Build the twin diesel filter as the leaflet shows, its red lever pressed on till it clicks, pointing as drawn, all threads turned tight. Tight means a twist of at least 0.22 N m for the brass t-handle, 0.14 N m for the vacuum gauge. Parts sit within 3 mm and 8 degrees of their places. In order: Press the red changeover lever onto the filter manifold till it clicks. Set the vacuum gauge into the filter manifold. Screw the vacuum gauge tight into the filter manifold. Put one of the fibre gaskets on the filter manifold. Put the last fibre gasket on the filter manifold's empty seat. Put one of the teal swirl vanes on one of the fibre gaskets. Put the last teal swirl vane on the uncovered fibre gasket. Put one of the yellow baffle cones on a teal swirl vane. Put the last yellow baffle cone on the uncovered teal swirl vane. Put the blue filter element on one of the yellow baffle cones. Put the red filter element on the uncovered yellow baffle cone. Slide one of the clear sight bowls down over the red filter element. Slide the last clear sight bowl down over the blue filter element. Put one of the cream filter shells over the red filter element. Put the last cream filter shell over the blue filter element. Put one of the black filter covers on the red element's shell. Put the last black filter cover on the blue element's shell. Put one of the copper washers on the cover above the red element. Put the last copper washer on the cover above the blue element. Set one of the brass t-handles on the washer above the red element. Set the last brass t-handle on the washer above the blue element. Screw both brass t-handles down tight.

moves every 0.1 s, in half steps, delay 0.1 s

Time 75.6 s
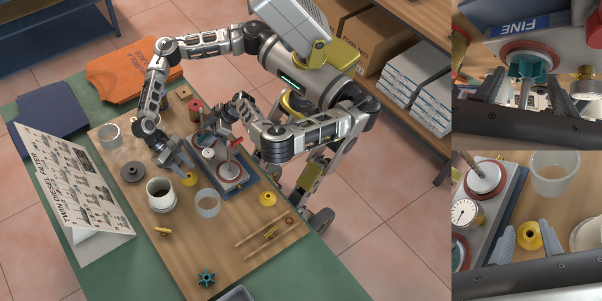C555 R463801429560575471456500410037e445745514 L473794464436576495507500400066e530723404

R500532500 L498388502
R500522500 L499372504
R500512500500500502483 L499370496500498500500
R500504500 L501378476500494500500
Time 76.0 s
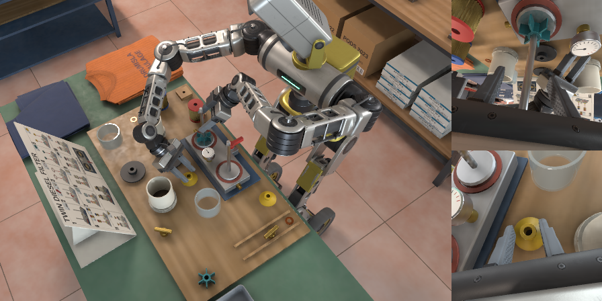C555 R463807429560574471456500410024e445748513 L472766464436576495508500400066e536708402

L502394453500488500500
L501412431500484500500
R500502500500500500495 L502442413500480500500
L503476401500478500500
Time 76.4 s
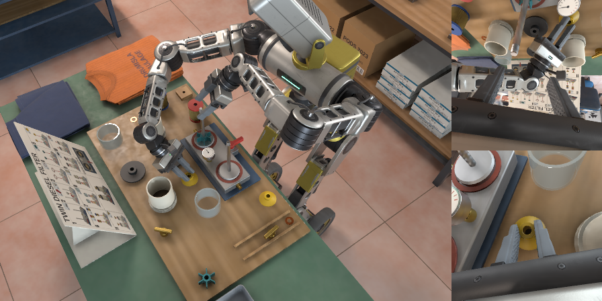C555 R463807429560574471456500410024e445748513 L473747450436576488519500402066e546700395

R500494500 L503510393500474500500
R500480500 L504538384498472500500
R500450498 L506554382498472500500
R500418498e495460511 L506556380500472500500
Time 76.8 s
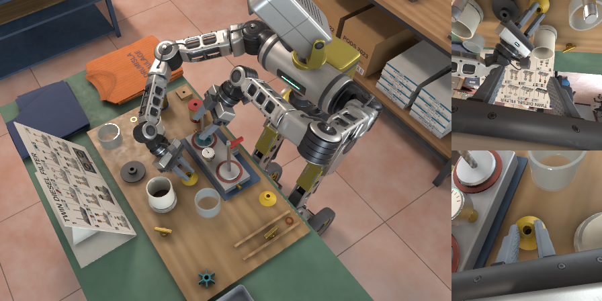C555 R463802429560574471456500410024e445746514 L474753426440576476537500407066e554705385

R500392498e495448511 L506554380500470500500
R497376496e497442505 L506554378500470498500
R501380504500504498500e498448514 L506554378500470498500
R509396519500508498500e501452534 L506552378500470500500
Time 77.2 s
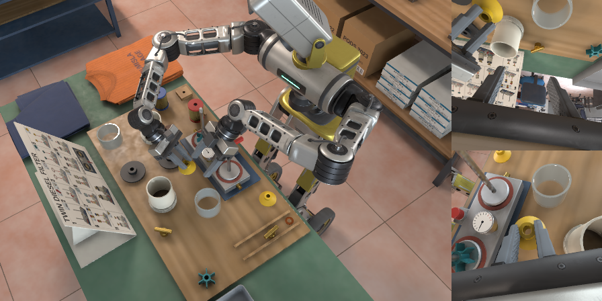C555 R462780429560575470456500410024e444734517 L476764403446577465555500416066e562712377

R516410544500516498500e503458564 L506552380498470500500
R523410565500526500500e507468596 L506552380498472500500
R527402577500532500500e517466609 L506550380500472500500
R527402577502534498500 L506554380500470500500
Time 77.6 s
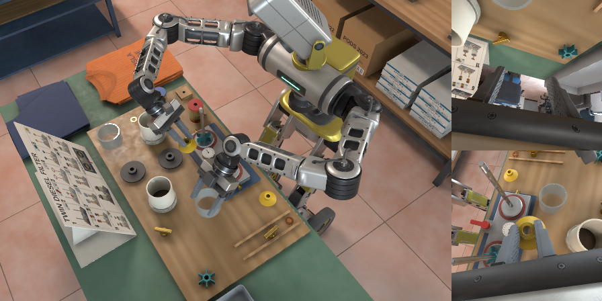C555 R466760440554575461443499418024e446725535 L477775377455577454571499430066e566720372

R526416573502532498500 L506554378500470500500
R525438567500528500500 L506548378500472500500
R523474563500526500500 L506554394500476500500
R520512558502524498500 L503568421498482502500
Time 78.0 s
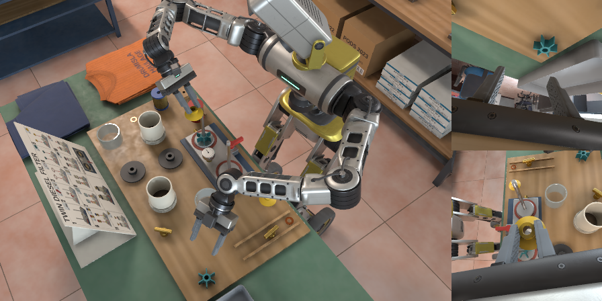C555 R472744455544574450425499434024e452724554 L479786350467577446585499447066e566728371

R516534546500518498500 L501568451498488500500
R510540527500512500500 L499554476500494500500
R504532512 L499532492
L500514498
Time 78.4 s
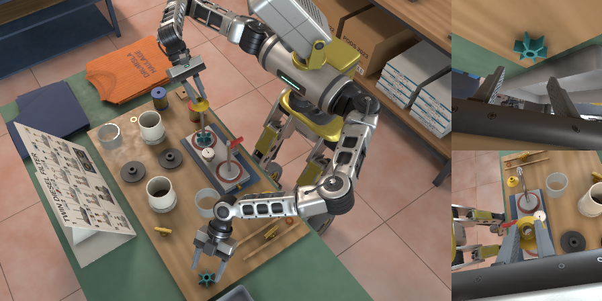C555 R475751463538574445417500444024e457729563 L480799341471577443589499454066e564734372

hold
R500500500 L498500500500498500500
hold
hold
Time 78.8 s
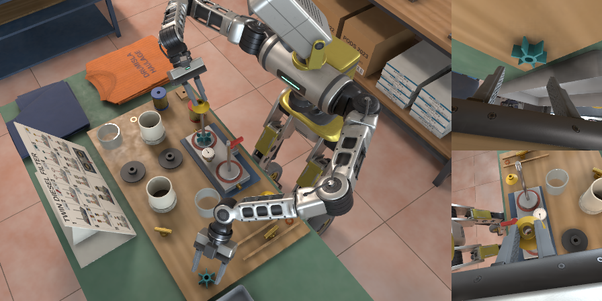C555 R475752464538574445418500443024e457730564 L479800341471577443589499455066e563735372

L500510502
L499522504500500502500
L498536502
L500540502
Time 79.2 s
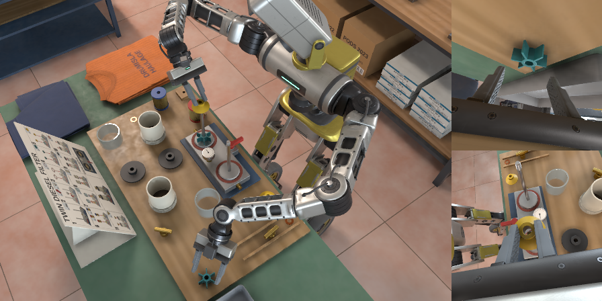C555 R475752464538574445418500443024e457730564 L479805341471577443589500455066e563737372

L500530500
L500518500498500500484
L500508500
L500502500500500500500
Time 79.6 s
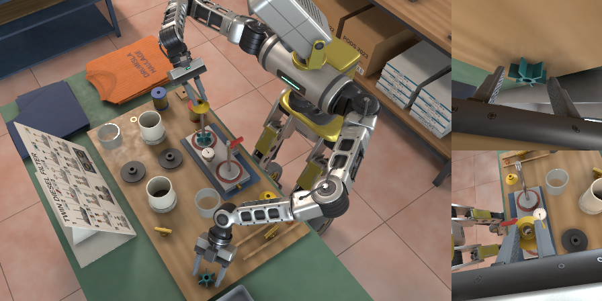C555 R475752464538574445418500443024e457730563 L479809341471576442589500455055e562740373

L500502500
hold
L500502500500500500493
L500500500500500500504
L500486502
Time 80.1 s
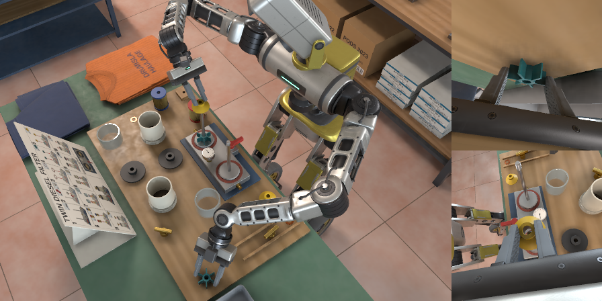C555 R475752464538574445418500443024e457730563 L479809341471576442589500455055e562740373

L501470506500504500500
L506450525500510500500
L511438549500516500500
L513432577500524500500
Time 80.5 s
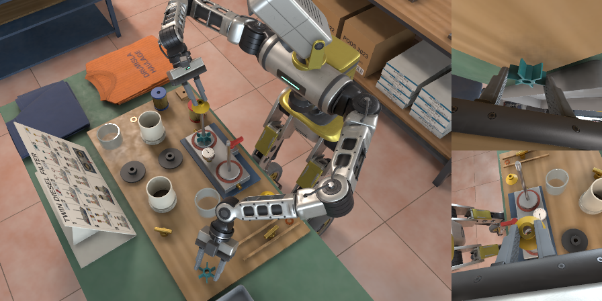C555 R475752463538574445418500443024e457730563 L481798349465576445585500447055e566734371

L517430597502530500500
L520428604500534500500e537448493
R500500500500502500500 L520426604500534500500
L518426602500534498500
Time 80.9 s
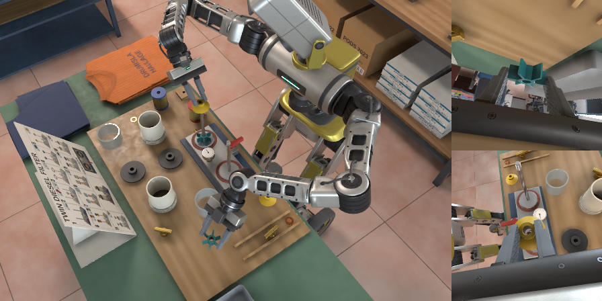C555 R475751463538574445417500444024e457729564 L484784368454576454571500430055e574723369

L518428602502534498500
L518428604500534498500
L520426604500534500500
L518426604500534500500
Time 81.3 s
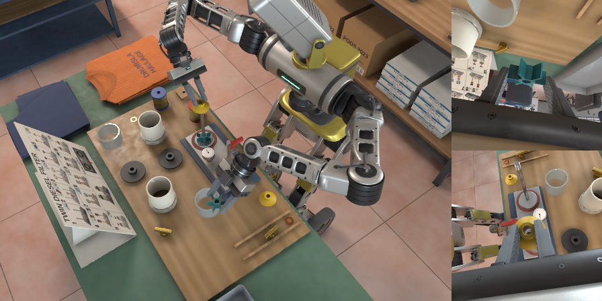C555 R475752463537574445417500444024e457729564 L488768391444576467551500414055e578715370

L518426604502534500500
L518424604502534498500
L518426602500534498500
L517436595500532500500e495458521
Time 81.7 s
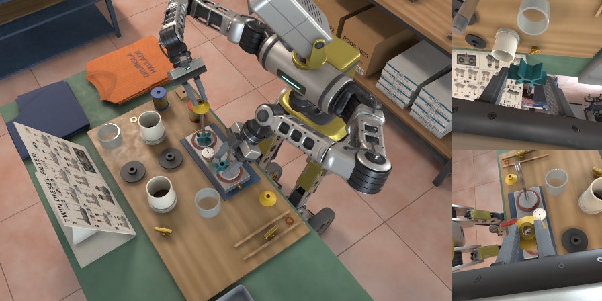C555 R475752464537574445417500444024e457729564 L492751415438577483526499403055e578706374

L515454583500528500500e493466519
L512490573500524500500e484484512
L508524561502520500500e475500507
L506538542502514500500
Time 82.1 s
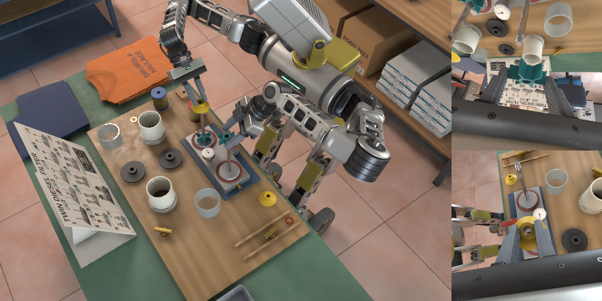C555 R475752464537574445417500444024e457729564 L495749429436577493511499401055e575702377

L505536522500508500500
L503522508
L500506502
hold
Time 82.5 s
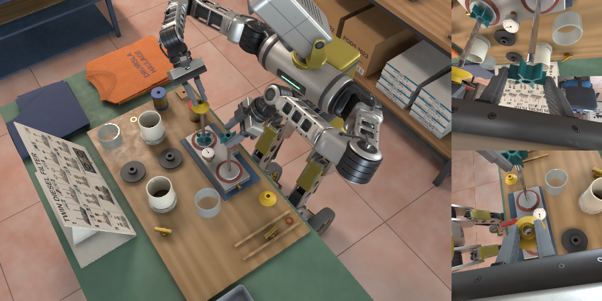C555 R475752463537574445417500444024e457729564 L495754432436577495507499400055e572703376

hold
L500502498502502500500
L500506498
L500512498
L500516500
L500520500
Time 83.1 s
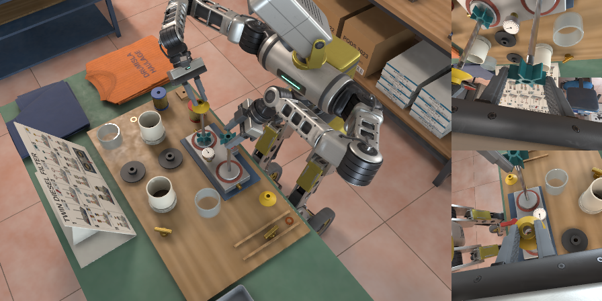C555 R475752463537574445417500444024e457729564 L495756431436577496506500400055e572705376

L500530500
L500554500
L500578500
L500594500
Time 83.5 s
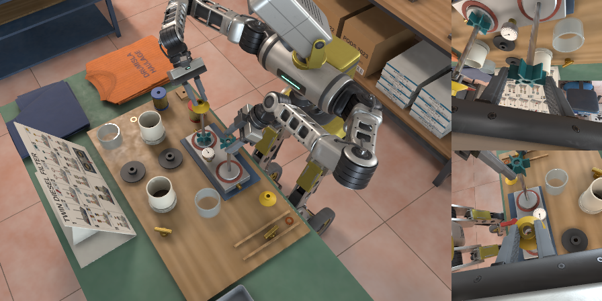C555 R475752464537574445417500444024e457729564 L495765431436577496506500400055e569711374

L500602502
L500602500
L500594500500500502500e477562497
L500574500
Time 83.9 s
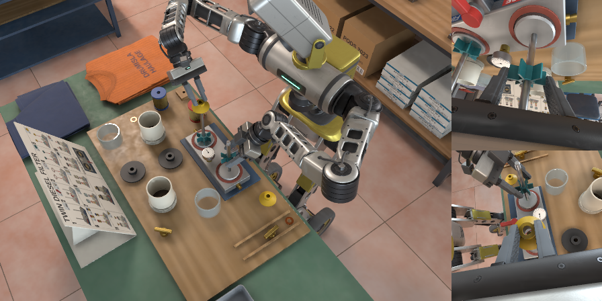C555 R475752463537574445417500444024e457729564 L495789431436576496506500400055e563725373

L500552502
L500532500
L500520500
hold
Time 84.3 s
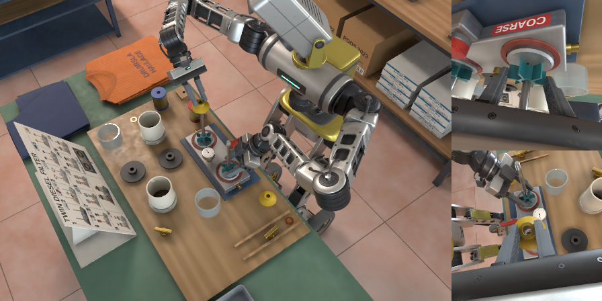C555 R475752463537574445417500444024e457729564 L495797431435576496506500400055e561731373

hold
L500502500500500498511
hold
hold
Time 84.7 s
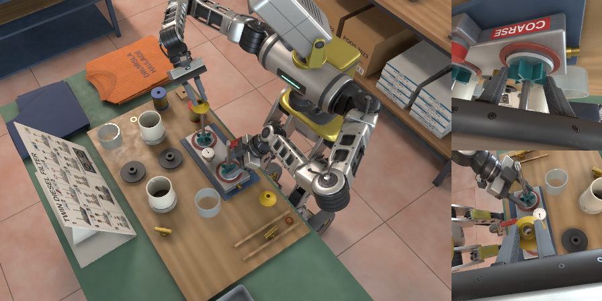C555 R475752463537574445417500444024e457729564 L495798431436577496506500400066e561732373

hold
L500496500
R500504502 L500484500
R500510502 L500464500
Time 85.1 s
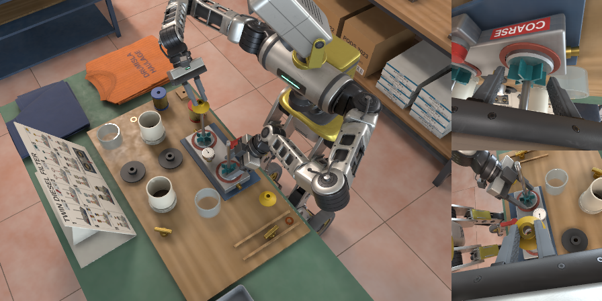C555 R475752464537574445417500444024e457729564 L495796431436577496506500400066e561731373

R498516502 L502432498500496500500
R498518500 L503404495500494500500
R500526500 L507384495500492500500
R502538500 L507376495500488500500
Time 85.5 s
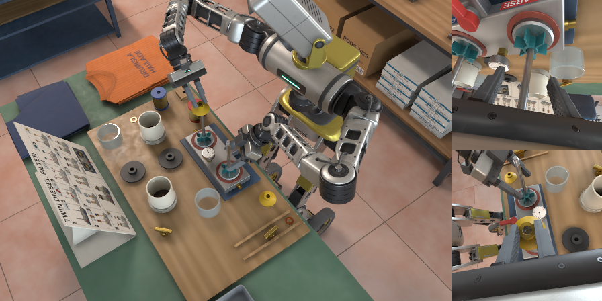C555 R474757464537574445417500444024e458730565 L496774430436576493512500401066e565717373

R500566500 L509386495500486500500e530424516
R500592500 L513404492500480500500e527434519
R500606500 L524424483500468500500e523444519
R500606502 L537446473500458500494e517452520
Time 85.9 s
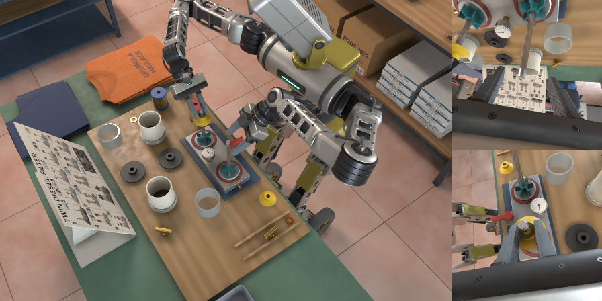C555 R475774464538574445417500444024e458734566 L499756428438576483526500404066e571703377

R500588502 L546484467500450500500e504466518
R498564502 L550522465500444500488e486478518
R498540500 L548558465500442500500
R500524500 L544578468500442500489
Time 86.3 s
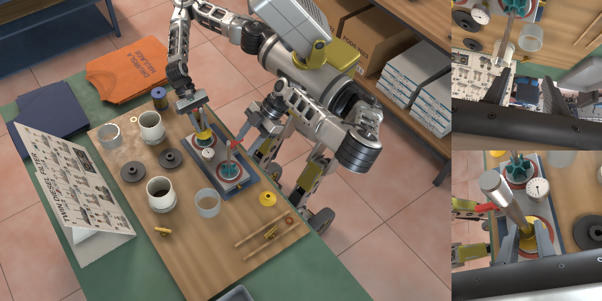C555 R475790464538574444417500444024e458736566 L511761421451576458566500425038e569698381

L542592468500444500500
L544598470500444500500
L546602469502442500500
L546600469502444500500
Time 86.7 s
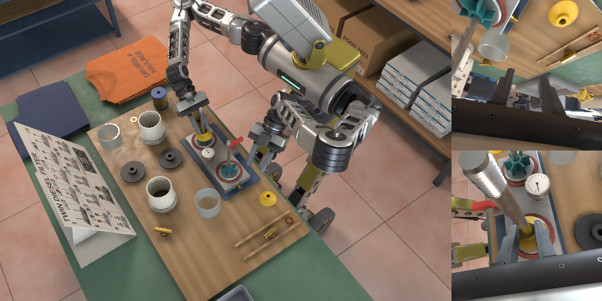C555 R475790464538574444417500444024e458737565 L519780415470577443589500454038e555707384

L542592470500448500500
L537582475500454500500
L526560482500466500500
L517538490500480500500
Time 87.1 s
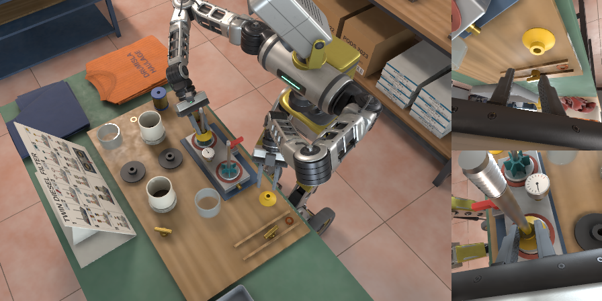C555 R475790464538574444417500444024e458737565 L528798409492576436599500488038e548720383

L507518495
hold
hold
hold
R500504500500500500513
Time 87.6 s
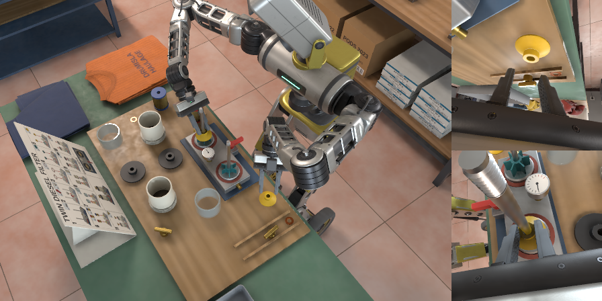C555 R475790464538574444417500444024e458737565 L528799409493576436599500489038e548722383

hold
hold
hold
R500490500 L500506500
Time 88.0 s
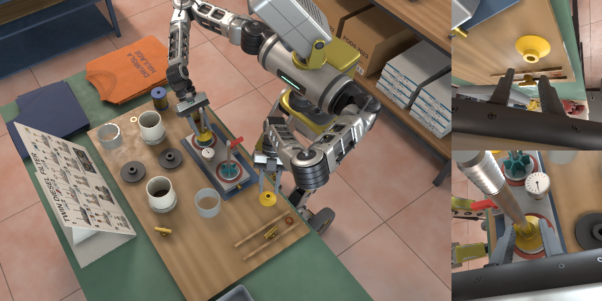C555 R475791464538574444417500444037e458737565 L528799409493576436599500489038e548722383

R500476500 L502514502502498498500
R500450500 L502526502
R500418498 L500534500
R500394498502498500500 L500530500e487516510
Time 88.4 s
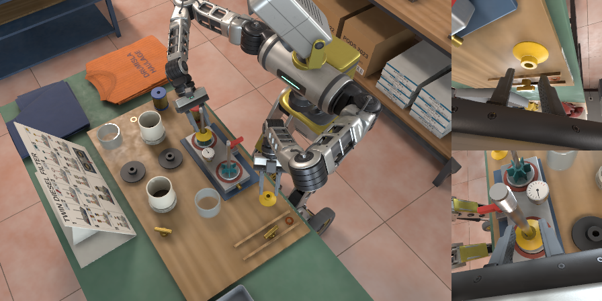C555 R474777464537574444417500444037e459735566 L529805409494577436600499490038e546725383

R498384502504498501500 L500520500
R490390514506494503500 L500510500500500500482
R474406530511490507500
R458428546514486510500 L500502502
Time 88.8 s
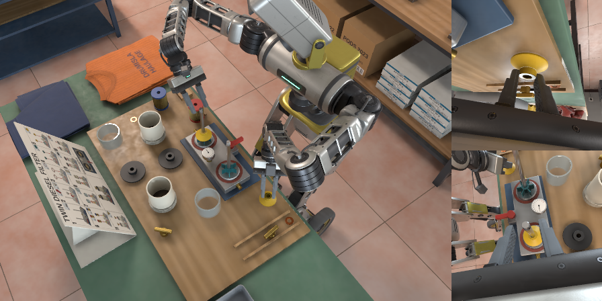C555 R470755468537579451420500440037e458731565 L529807409494577436600499490024e545726384

R448454560518482514500
R439488569521480517509e505488503 L500502500500500500496
R435524571523480519500 L500502500500500500505
R433550574523478521521 L500494500
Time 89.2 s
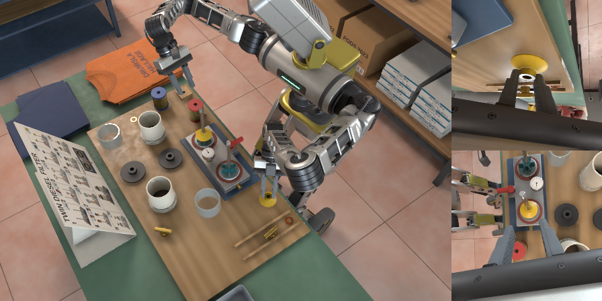C555 R458754483531589468430500429058e458729565 L529807409494577436600499490024e545727384

R432568576523476523500 L500482500
R432572580524478525510 L500456500
R432574580522478525500 L500428498
R430572580520476528500 L500410498500502500500e532420498
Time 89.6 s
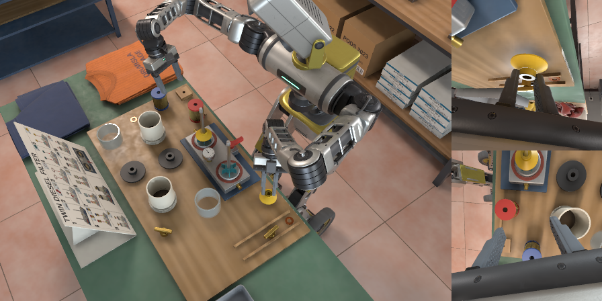C555 R443769499518597487443500418069e461733569 L529795409494577436599500490024e548720383

R429568582520476528500 L498404500500506500500e538404509
R437570573518480526500 L485408510500514500500e536418511
R453578555513484520500 L467418523500528498500e528440510
R470574534508488515500 L452420531500540498500
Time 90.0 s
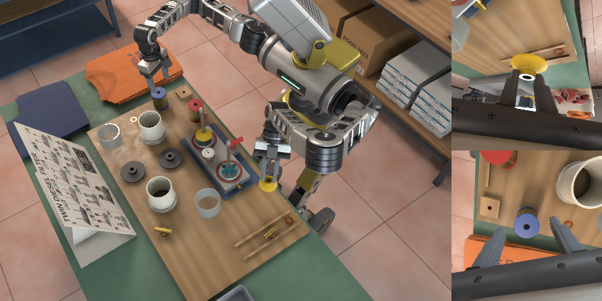C555 R431784513503600499454500411069e466736575 L524776412484577438597499474024e555703385

R484556518 L444418536500546500500
R495534509503498504500 L442414536500550502500
L442412536500552502500
L444412536500552500500
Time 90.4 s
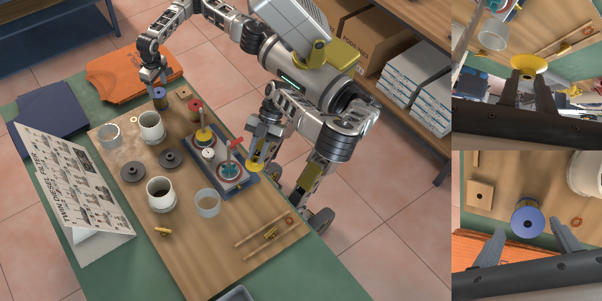C555 R430790514500600500456500410069e467737576 L511757420463577449581500441024e562695386

L446414536500550500500
L448428533498546500500
L452450531498542500500
L455484528500538502500e497508494
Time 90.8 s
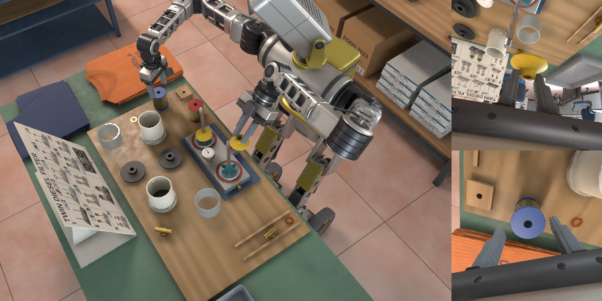C555 R430790514500600500456500410069e467737576 L502744426449577462560499420024e566693386

L459518526500534502500e489518491
L470538520500528500500
L484538512500518500500
L495526507
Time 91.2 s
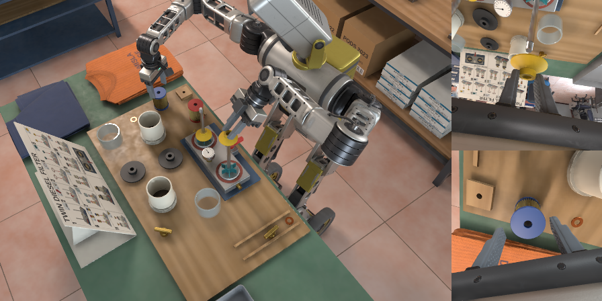C555 R430790514500600500456500410069e467737576 L495750430442577473542500409024e563697384

L498514502500502500500
hold
L500500500
hold
R498508498 L502500500
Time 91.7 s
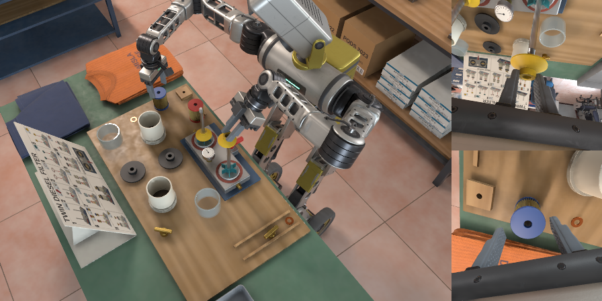C555 R430790514500600500456500410069e467737576 L495752431442577474541500409024e563698384

R498520498 L504506499
R498534498 L504510499
R498544500 L502514502
R498542500500498502500 L500522502
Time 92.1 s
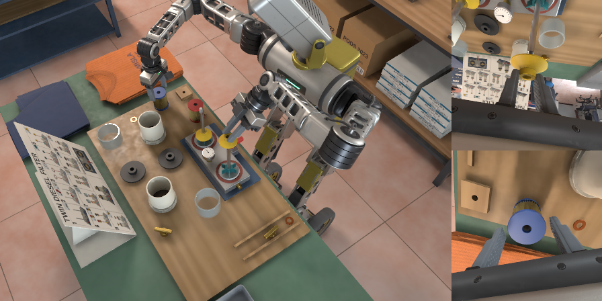C555 R429797514500600500456501410069e466737575 L495754431442577474541500409024e562699383

R500528500 L500532500
R500514500498500500482 L500552500
R500504500 L500580500
R500502500500500500500 L500602500
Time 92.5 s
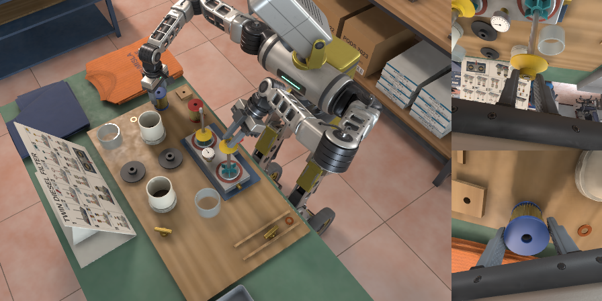C555 R429801514500600500456500410057e466737575 L496765431442577473541500409024e558704383

L500610500502502500500
L500598500
R500500500500500500493 L500576502
R500494500 L500550502
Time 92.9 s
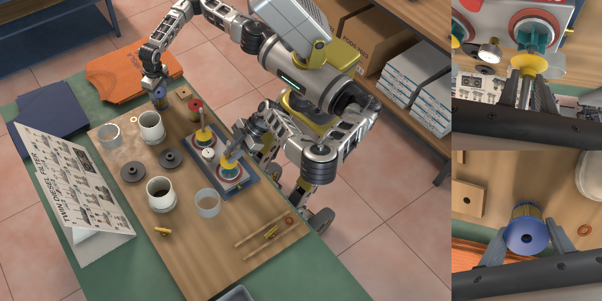C555 R429801514500600500456500410057e466737575 L495787431442577474541500409024e551717382

R500480500 L500530500
R500458498 L500516500
R502434498500498500500
R516422484500494500500
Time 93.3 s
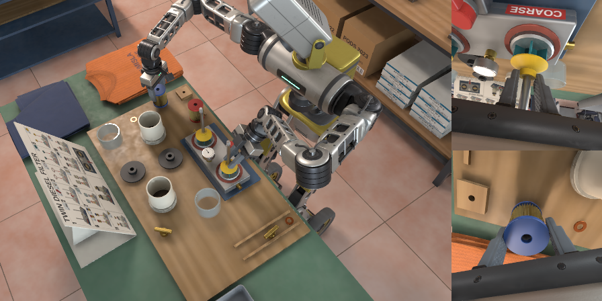C555 R430790513499600500457499410057e467737576 L495790431442577474541500409024e549720382

R537422459500488500500 L500502500500500500500
R552424440502482500500
R559420431502480498500
R563416429500480498500e463468453
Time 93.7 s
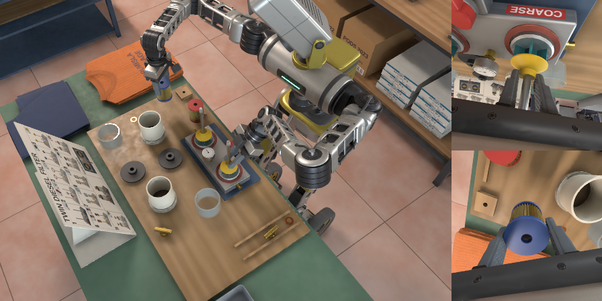C555 R441773501500600500469500405057e461734570 L495790431441577474541500409024e549720382

R563414429500480500500
R563412429500478500500
R563414429500478498500
R561414429500478498500
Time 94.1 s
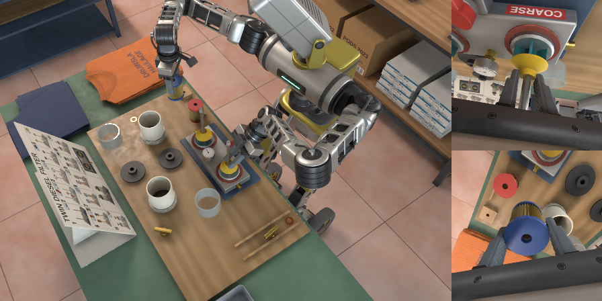C555 R455754486499600500485500401057e453724556 L495790431441577474541500409024e549720382

R559412431500480498500e479436418
R558422434500480498500e489436423
R552440440500482500500e496444430
R547472445500484500500e503452445 L500502500
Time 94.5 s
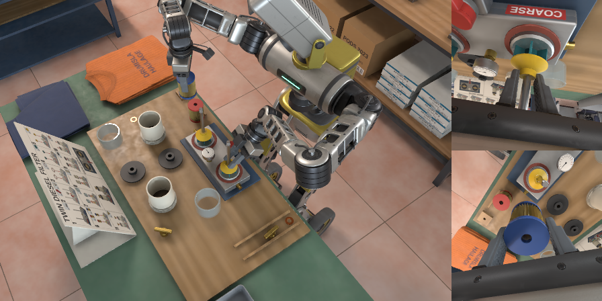C555 R467739472499600501499501400057e450711539 L495790431441577474541500409024e549720382

R544508450498486500500e502468457
R535530461498488500500e499490466
R521534475500492498500e495504478
R510526486
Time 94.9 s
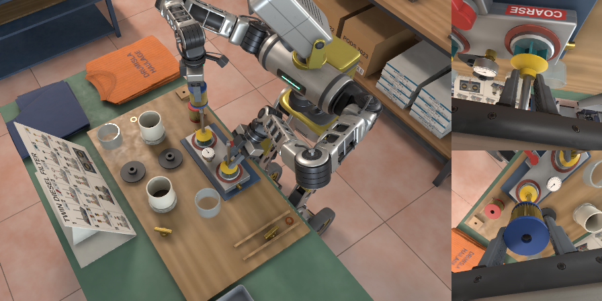C555 R474744465500600500507500400057e450707531 L495790431441577474541500409024e549720382

hold
hold
hold
L500502500500500500513
hold
